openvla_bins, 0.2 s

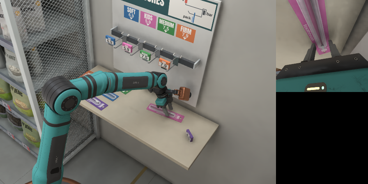R 173 107 1555, 33 75 57, 47 -65 59, 42. Camera 1111, 4 -76 -65

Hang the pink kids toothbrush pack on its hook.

128 128 128 128 128 128 97
